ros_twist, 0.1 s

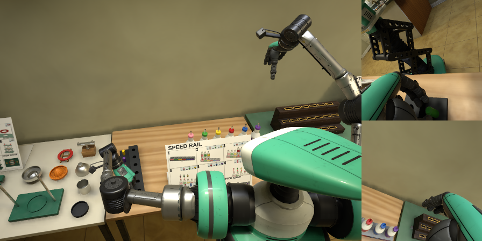R 496 -57 606, 0 0 -100, 100 -9 0, 96, tips 15 -12 123, 21 106 124, 4 106 125, -13 107 122, -28 104 102. L 291 562 59, -1 0 -100, 66 75 -1, 20, tips 15 -29 124, 23 -64 126, 6 -64 126, -10 -40 66, -22 -39 60. Base. Camera -322 283 1049, 75 1 -66, 1 -100 0

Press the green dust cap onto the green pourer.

right_twist: {linear: {x: 0.000, y: 0.000, z: 0.000}, angular: {x: 0.00, y: 0.00, z: 0.00}}
right_gripper: {position: 0.096}
right_thumb: {thumb_x: 0.000, thumb_y: 0.000, thumb_z: 0.000}
right_index: {index_x: 0.000, index_y: 0.000, index_z: 0.000}
right_middle: {middle_x: 0.000, middle_y: 0.000, middle_z: 0.000}
right_ring: {ring_x: 0.000, ring_y: 0.000, ring_z: 0.000}
right_little: {little_x: 0.000, little_y: 0.000, little_z: 0.000}
left_twist: {linear: {x: 0.002, y: 0.000, z: -0.047}, angular: {x: 0.00, y: 0.00, z: 0.00}}
left_gripper: {position: 0.012}
left_thumb: {thumb_x: 0.001, thumb_y: -0.022, thumb_z: 0.000}
left_index: {index_x: 0.000, index_y: 0.023, index_z: -0.005}
left_middle: {middle_x: 0.000, middle_y: 0.025, middle_z: -0.005}
left_ring: {ring_x: 0.000, ring_y: 0.000, ring_z: 0.000}
left_little: {little_x: 0.000, little_y: 0.000, little_z: 0.000}
cmd_vel: {linear: {x: 0.000, y: 0.000}, angular: {z: 0.00}}
